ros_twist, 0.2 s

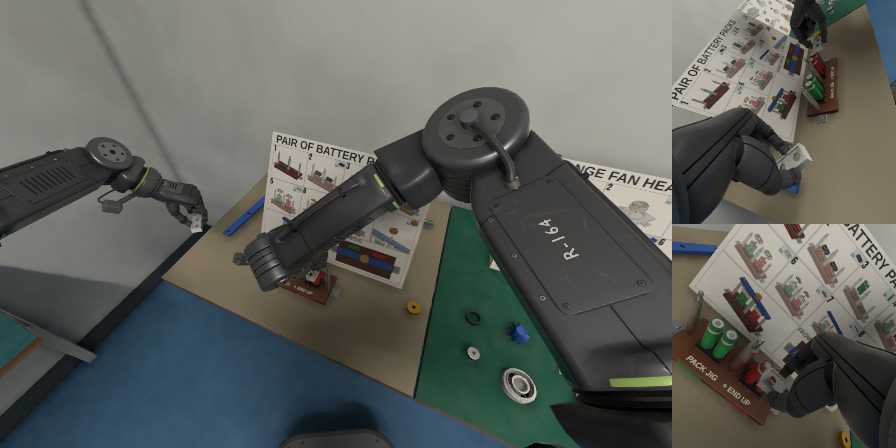R 451 41 105, 0 0 -100, 90 -44 0, 8, tips 13 25 104, 13 54 105, 6 37 54, -8 34 49, -18 33 44. L 580 299 143, 0 0 -100, -18 98 0, 9, tips 13 -24 104, 13 -54 105, 6 -37 54, -8 -34 48, -18 -34 43. Base. Camera 134 -3 600, 67 -5 -74, -7 -100 0

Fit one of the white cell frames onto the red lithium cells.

right_twist: {linear: {x: 0.063, y: -0.019, z: -0.047}, angular: {x: 0.00, y: 0.01, z: -0.03}}
right_gripper: {position: 0.000}
right_thumb: {thumb_x: 0.000, thumb_y: 0.000, thumb_z: 0.000}
right_index: {index_x: 0.000, index_y: 0.000, index_z: 0.000}
right_middle: {middle_x: 0.000, middle_y: 0.000, middle_z: 0.000}
right_ring: {ring_x: 0.000, ring_y: 0.000, ring_z: 0.000}
right_little: {little_x: 0.000, little_y: 0.000, little_z: 0.000}
left_twist: {linear: {x: 0.004, y: -0.005, z: 0.013}, angular: {x: 0.00, y: 0.00, z: 0.00}}
left_gripper: {position: 0.000}
left_thumb: {thumb_x: 0.000, thumb_y: 0.000, thumb_z: 0.000}
left_index: {index_x: 0.000, index_y: 0.000, index_z: 0.000}
left_middle: {middle_x: 0.000, middle_y: 0.000, middle_z: 0.000}
left_ring: {ring_x: 0.000, ring_y: -0.004, ring_z: -0.005}
left_little: {little_x: -0.001, little_y: -0.005, little_z: -0.004}
cmd_vel: {linear: {x: 0.001, y: -0.001}, angular: {z: 0.00}}
